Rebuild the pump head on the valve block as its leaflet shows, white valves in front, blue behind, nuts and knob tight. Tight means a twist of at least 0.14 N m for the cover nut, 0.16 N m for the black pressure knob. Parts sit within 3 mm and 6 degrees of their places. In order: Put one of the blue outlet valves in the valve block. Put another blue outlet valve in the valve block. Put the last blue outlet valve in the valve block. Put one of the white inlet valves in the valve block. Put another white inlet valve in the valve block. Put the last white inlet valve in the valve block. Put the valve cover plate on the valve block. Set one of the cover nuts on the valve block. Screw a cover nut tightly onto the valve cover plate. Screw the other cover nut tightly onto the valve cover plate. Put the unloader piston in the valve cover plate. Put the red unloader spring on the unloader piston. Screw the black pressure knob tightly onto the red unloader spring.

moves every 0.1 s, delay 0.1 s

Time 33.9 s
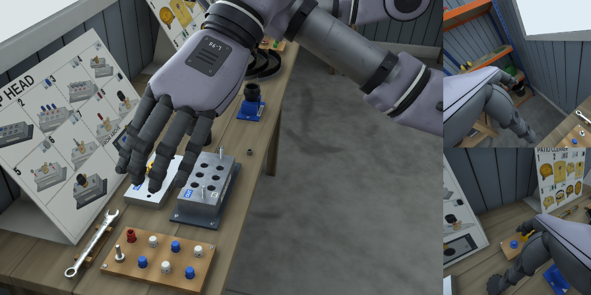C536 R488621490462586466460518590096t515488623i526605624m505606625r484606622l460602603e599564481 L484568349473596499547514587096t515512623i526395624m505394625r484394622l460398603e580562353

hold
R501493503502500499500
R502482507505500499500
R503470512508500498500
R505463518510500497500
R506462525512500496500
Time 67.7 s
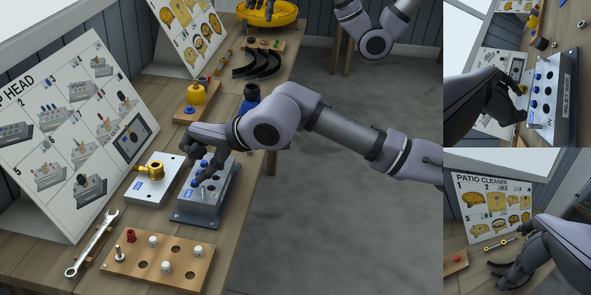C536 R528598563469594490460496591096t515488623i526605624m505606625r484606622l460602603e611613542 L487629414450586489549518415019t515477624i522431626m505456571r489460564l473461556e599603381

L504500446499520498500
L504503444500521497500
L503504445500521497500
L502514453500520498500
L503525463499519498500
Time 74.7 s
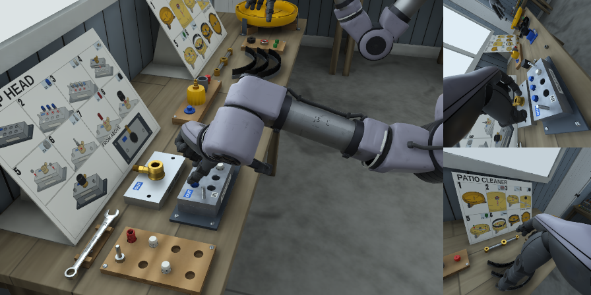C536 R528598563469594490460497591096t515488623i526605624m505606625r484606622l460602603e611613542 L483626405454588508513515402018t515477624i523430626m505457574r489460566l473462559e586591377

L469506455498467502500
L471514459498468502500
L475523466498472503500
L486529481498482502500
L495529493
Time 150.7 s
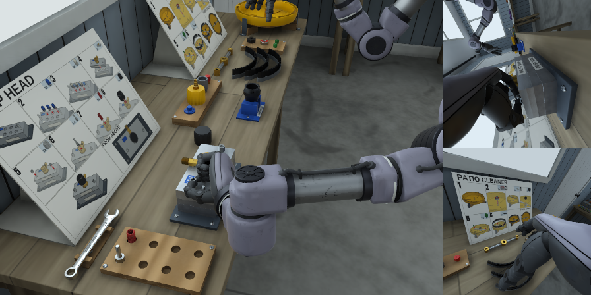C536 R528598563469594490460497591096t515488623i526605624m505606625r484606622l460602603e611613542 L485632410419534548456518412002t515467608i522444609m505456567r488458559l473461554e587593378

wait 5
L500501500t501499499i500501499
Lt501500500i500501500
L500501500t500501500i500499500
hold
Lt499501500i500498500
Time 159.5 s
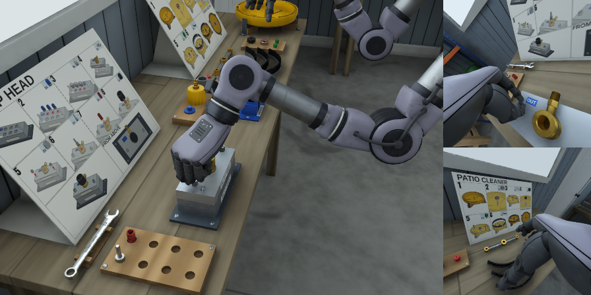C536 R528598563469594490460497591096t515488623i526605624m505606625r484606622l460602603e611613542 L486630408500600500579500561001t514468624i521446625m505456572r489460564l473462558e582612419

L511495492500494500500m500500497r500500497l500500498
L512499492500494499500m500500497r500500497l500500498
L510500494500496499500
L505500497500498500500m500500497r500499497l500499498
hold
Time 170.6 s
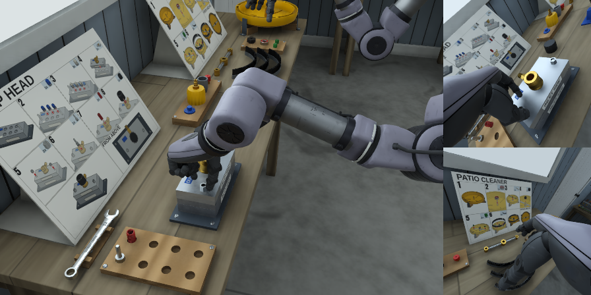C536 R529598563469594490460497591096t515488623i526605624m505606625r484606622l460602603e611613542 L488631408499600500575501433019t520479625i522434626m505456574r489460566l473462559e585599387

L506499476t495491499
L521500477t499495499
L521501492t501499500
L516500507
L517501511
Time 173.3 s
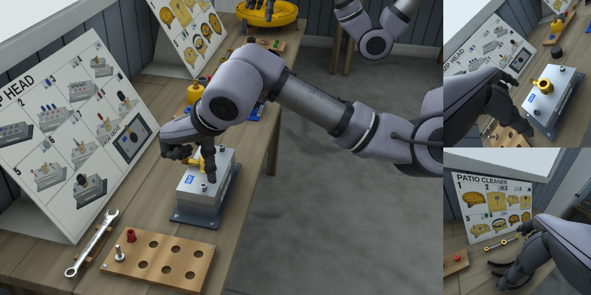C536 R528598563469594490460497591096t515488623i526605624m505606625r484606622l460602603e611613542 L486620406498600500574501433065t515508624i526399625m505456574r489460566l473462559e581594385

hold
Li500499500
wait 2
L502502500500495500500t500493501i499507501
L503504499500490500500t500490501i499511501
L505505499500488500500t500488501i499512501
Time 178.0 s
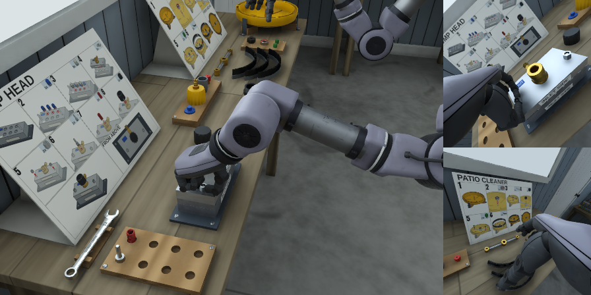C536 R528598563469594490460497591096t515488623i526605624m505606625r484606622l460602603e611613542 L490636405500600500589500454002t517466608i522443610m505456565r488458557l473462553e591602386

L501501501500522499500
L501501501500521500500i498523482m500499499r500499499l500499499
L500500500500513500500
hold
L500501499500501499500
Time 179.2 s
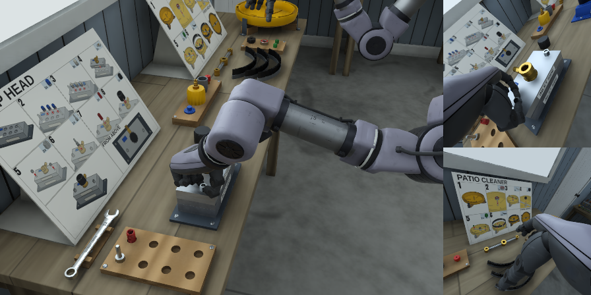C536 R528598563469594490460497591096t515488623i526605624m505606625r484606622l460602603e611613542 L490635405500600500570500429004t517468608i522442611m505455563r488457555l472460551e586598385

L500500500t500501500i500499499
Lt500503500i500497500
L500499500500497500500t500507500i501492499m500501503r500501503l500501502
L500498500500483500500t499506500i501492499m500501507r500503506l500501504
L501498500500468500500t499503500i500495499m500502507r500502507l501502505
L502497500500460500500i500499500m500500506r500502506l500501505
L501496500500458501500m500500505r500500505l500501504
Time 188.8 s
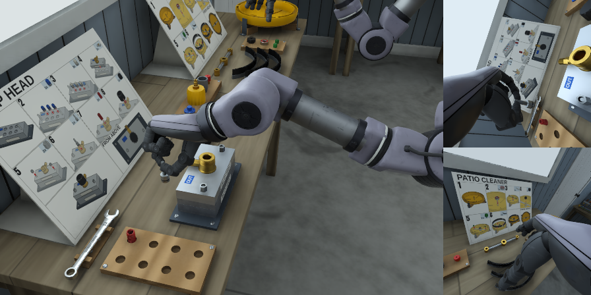C536 R528598563469594490460497591096t515488623i526605624m505606625r484606622l460602603e611613542 L473615400452585477571522433000t514464608i521448609m505456564r488458557l473461552e590600384

L531502541t503490495m500499499l500499499
L529503539
L524506531
L516508520
L507506509
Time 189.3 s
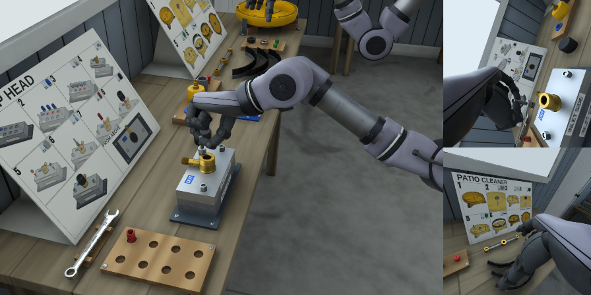C536 R528598563469594490460497591096t515488623i526605624m505606625r484606622l460602603e611613542 L490617421452585477571522433000t514464608i521448609m505455563r488458556l472460551e601612395

hold
hold
hold
L499503501501500501500
L498507501
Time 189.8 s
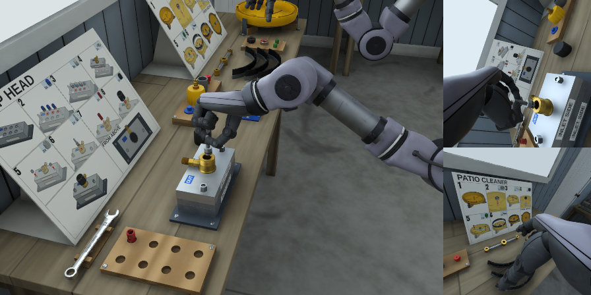C536 R528598563469594490460497591096t515488623i526605624m505606625r484606622l460602603e611613542 L491618422452585477571522433000t514464608i521448609m505455563r488458556l472460551e601613396

L498509501
L499508500
L499508500
L500510500
L500511500
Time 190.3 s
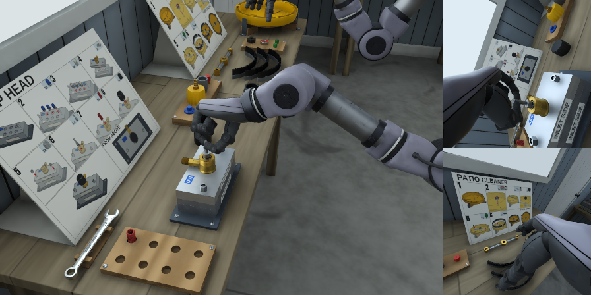C536 R528598563469594490460497591096t515488623i526605624m505606625r484606622l460602603e611613542 L490622422451584478570523433000t514464608i521448609m505455563r488458556l472460551e603614398

L500511500
L500510500
L500508500
hold
L500501500
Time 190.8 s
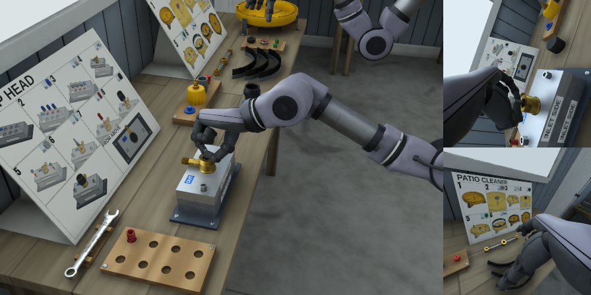C536 R528598563469594490460497591096t515488623i526605624m505606625r484606622l460602603e611613542 L490627422451585478570523433000t514464608i521448609m505455563r488458556l472460551e604615399

hold
hold
L500499500t503491496i499508496
Lt502496498i500503498
L500499500t500501500i500500499
Li500499500
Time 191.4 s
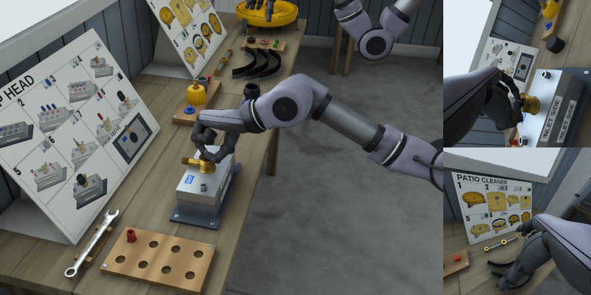C536 R528598563469594490460497591096t515488623i526605624m505606625r484606622l460602603e611613542 L490627422451584478570523433000t514464608i521448610m505455563r488458556l472460551e604616400

Lt500501500
Li500499500
L500499500t500502499i500498499
L499498499t500506500i501493499m500501502r500501502l500501502
L494491493t501509500i501488500m500501506r500501505l500501504
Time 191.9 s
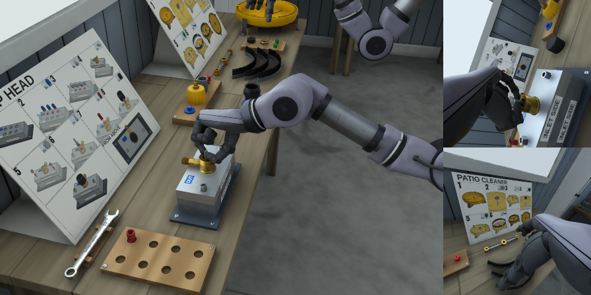C536 R528598563469594490460497591096t515488623i526605624m505606625r484606622l460602603e611613542 L490627422451584478570523433001t514467608i522446609m505455563r488458556l472460551e604616400

L487486485t501510501i501487501m500500507r500501505l501502505
L475491473500501500500t501507501m500500506r500501506l500501505
L465501463499502499500t500503500m500500506r500501505l500501504
L461507457498502499500t500499500r500501504l500500503
L459508455498502499500t500499500i500499500
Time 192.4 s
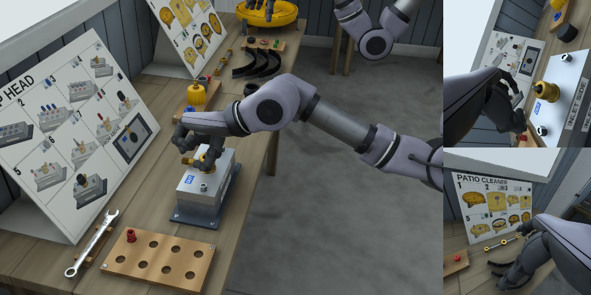C536 R528598563469594490460497591096t515488623i526605624m505606625r484606622l460602603e611613542 L480624412452585478570522432019t515478609i523431610m505456571r489460564l473462558e596609392

L460508456498503499500l500500501
L461510458498503499500
L465518461498502499500
L471527469498502499500
L483532482
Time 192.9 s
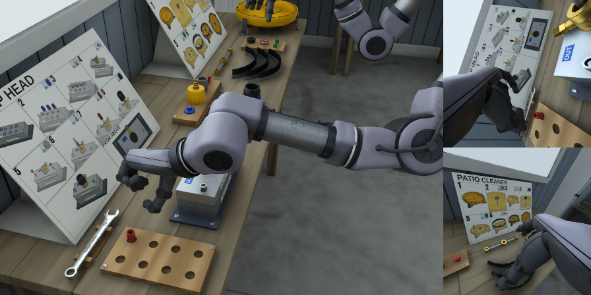C536 R528598563468594490460496592096t515488623i526605624m505606625r484606622l460602603e611613542 L459631388453585478567518428019t515477609i523430610m505456574r489460566l473462559e574595394

L494529494
L500519500499500499500
L501508501
hold
L500500500
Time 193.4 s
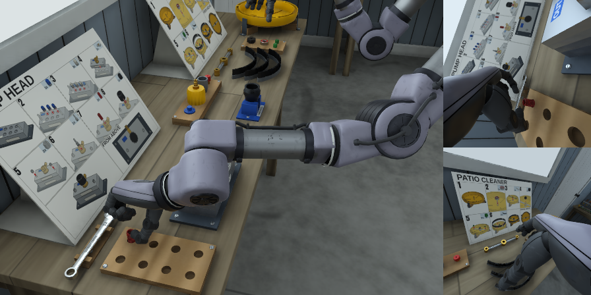C536 R528598563469594490460497591096t515488623i526605624m505606625r484606622l460602603e611613542 L456641385454586477566517427019t515477609i523430610m505456574r489460566l473462560e570594397

L500501500t500498500i500502500
L500507500t500495500i499505500
L500513500500500501500i499505500
L500513500i499505500
L500509500i499505500
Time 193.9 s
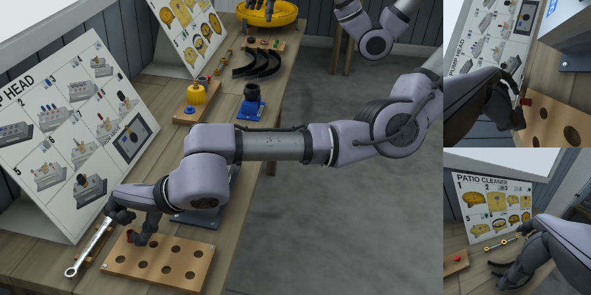C536 R528598563469594490460497591096t515488623i526605624m505606625r484606622l460602603e611613542 L456644385453585477566517427012t515473609i522435610m505456574r489460566l473462560e569594398

Lt500499500i499505500
L500502500t500498500i499506500
Lt500497500i499506500
Lt500496500i499506500
Lt500500499i500501499
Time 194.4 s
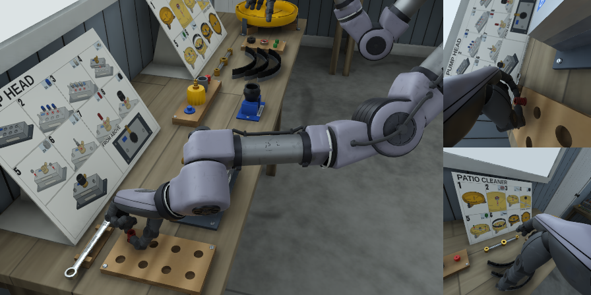C536 R528598563469594490460497591096t515488623i526605624m505606625r484606622l460602603e611613542 L456646385453585477566517427006t515471609i522443610m505456574r489460566l473462560e569594399

L500498500t501496498i500504497m500500499r500500499l500500499
L500491500t501492496i499507495m500500497r500500497l500500497
L500481500t501490496i499509495
L500467500t502491496m500500497r500500497l500500498
L501457501t502490497i499510495m500500497r500500497l500500498
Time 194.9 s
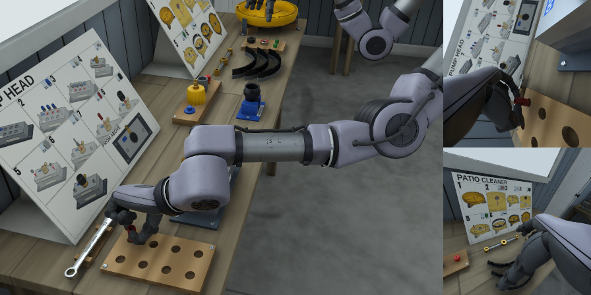C536 R528598563469594490460497591096t515488623i526605624m505606625r484606622l460602603e611613542 L456642385453585477566517427003t515469608i522445609m505456571r489460563l473462557e570594398

L504451503t501494499i500505498m500500497l500500498
L509453509m500500497r500500497l500500498
L513465514t499502503i500499503m500500506r500500506l500500504
L509486510t500499503r500500506
Lt500497502
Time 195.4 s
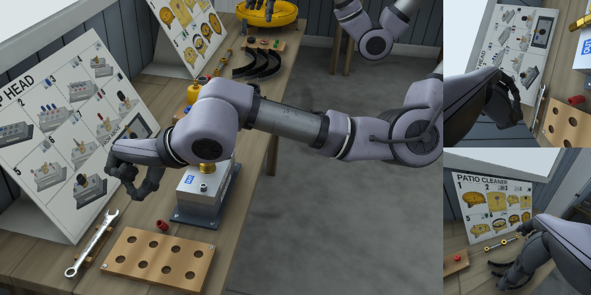C536 R528598563469594490460497591096t515488623i526605624m505606625r484606622l460602603e611613542 L459620388453585477566517427000t516462607i521451607m505456569r489460561l473462555e575594390

Lt500495500
L500500500t501497498i500502498
Li500503498m500500497r500500498l500500498
L500500500t501498498r500500497
Lm500500497r500500497l500500497
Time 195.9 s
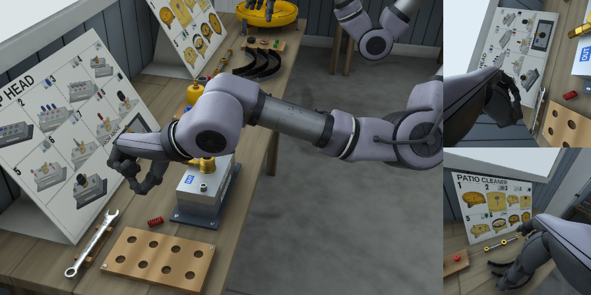C536 R528598563469594490460497591096t515488623i526605624m505606625r484606622l460602603e611613542 L460619389453585477566517427000t515460608i521450609m505456574r489460565l473462559e576594390

Lm500500497r500500497
Lm500500497r500499498l500499498
hold
Lt500498499i500502500r500499499
Lt500503505i501494508
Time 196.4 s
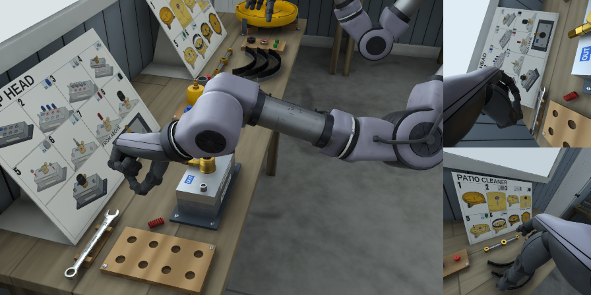C536 R528598563469594490460497591096t515488623i526605624m505606625r484606622l460602603e611613542 L460619389453585477566517427000t515460608i521450609m505456569r489459561l473461555e576594390

Lt499519515i502474517m500500502r500500501
Lt496539516i504460516m500500504r500501503l500501502
Lt500544509i504456506m500500505r500501505l500501503
Lt502531500i503473499l500501504
Lt502516497i501486497
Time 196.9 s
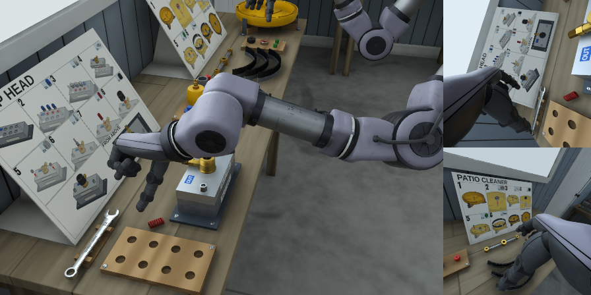C536 R528598563469594490460497591096t515488623i526605624m505606625r484606622l460602603e611613542 L460619389453585477566517427057t513502625i525404627m505456573r489460565l473462557e576594390

Lt501506498
hold
hold
Li500499500
L501501501t500492502i500505501
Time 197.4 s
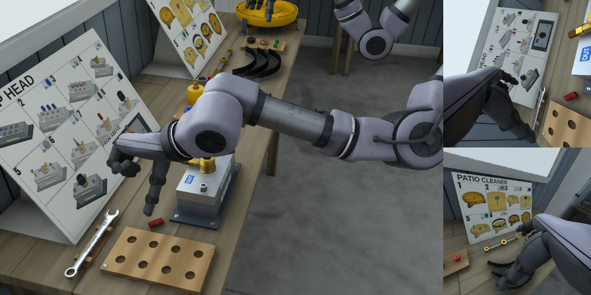C536 R528598563469594490460497591096t515488623i526605624m505606625r484606622l460602603e611613542 L460619389453585477566517427072t515512623i526395625m505456574r489460566l473463559e576594390

L504504504t500489502i499509501
L507506506t500487501i499510500
L507507507500501499500t500488500i499507499
L507506507t500490499i500507499
L506506507500501500500t500490500i499508500
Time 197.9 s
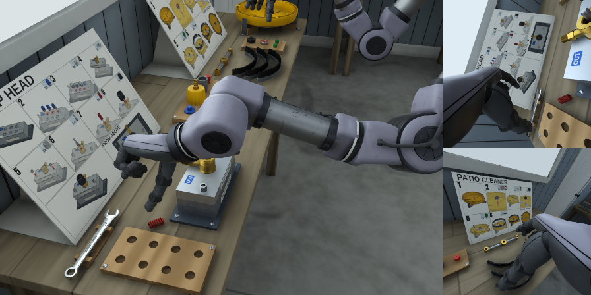C536 R528598563469594490460497591096t515488623i526605624m505606625r484606622l460602603e611613542 L462621391453586477566516426049t515496624i525408626m505456574r489460566l473463559e578596390

L507506507500501500500t500490500i499510500
L507507507500501499500t500489500i499511500
L506507507500501499500t500490500i499511500
L506508506500501500500t500492500i499511500
L506509505500502500500t500493500i500505500
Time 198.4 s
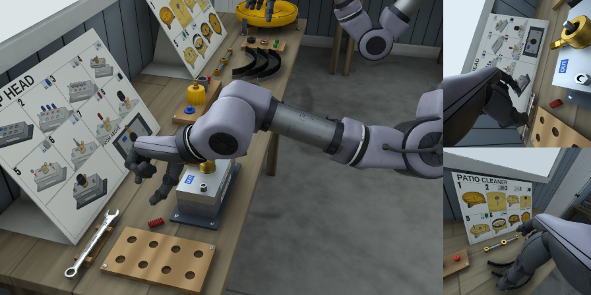C536 R528598563469594490460497591096t515488623i526605624m505606625r484606622l460602603e611613542 L466625395454586478565516425025t515481624i523424626m505456574r489460566l473463559e582599390

L505509505t500499500i500505500
L504509505t500498500i500504500
L504510505500501499500i500504499
L504511504t500501500i500501500
L503511503500501500500t499500500
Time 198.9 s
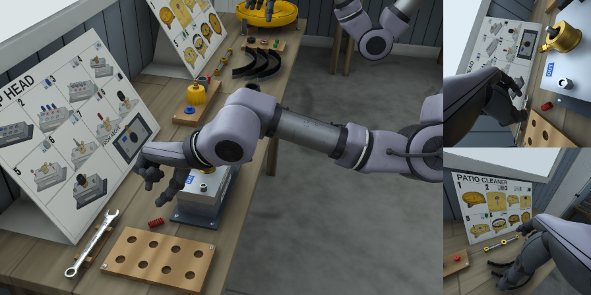C536 R528598563469594490460497591096t515488623i526605624m505606625r484606622l460602603e611613542 L468630398454586479563515424017t515476624i522432625m505456574r489460566l473463559e584601390

L502511502500501500500t500494499i499506499m500500499r500500499l500500499
L502512501t500498500i500501500m500500501r500500501l500500501
L501511501500501499500i500499500l500500501
L500511500m500500501r500500501
L500511500500501500500
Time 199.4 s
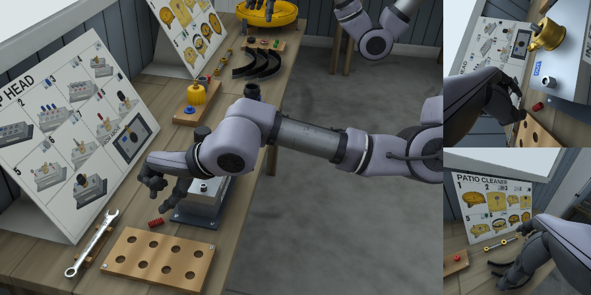C536 R528598563469594490460497591096t515488623i526605624m505606625r484606622l460602603e611613542 L469636399454586480562515423015t515474624i522433625m505456575r489460566l473463560e585603392

L500512500500501500500l500500499
L500512500
L500512500
L500510500
hold
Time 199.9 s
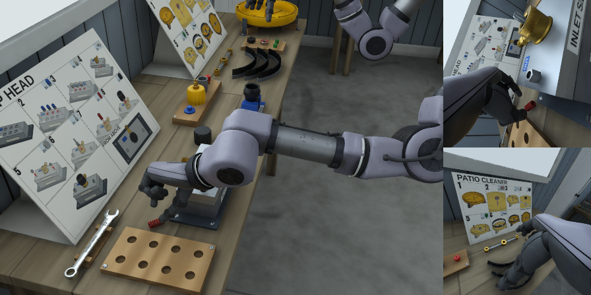C536 R528598563469594490460497591096t515488623i526605624m505606625r484606622l460602603e611613542 L469642399454586480561515422016t515475624i522432625m505456575r489460566l473463559e585604393

L500502500
hold
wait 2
L500502500
L500505500
L500506500500501500500
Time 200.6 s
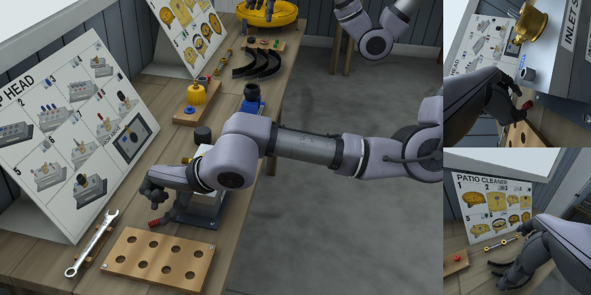C536 R528598563469594490460497591096t515488623i526605624m505606625r484606622l460602603e611613542 L469643399454586480561515422016t515475624i522432625m505456575r489460566l473463559e585604394

L500506500
L500506500
L500506501
L500506500
L500505500
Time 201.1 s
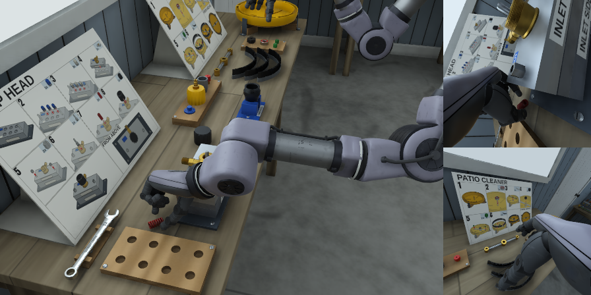C536 R528598563469594490460497591096t515488623i526605624m505606625r484606622l460602603e611613542 L469647399454586481560515422016t515475624i522432625m505456575r489460566l473463559e585604395

hold
hold
Lt500499500
Lt501495500i500504500
hold
Lt501495500i500504500
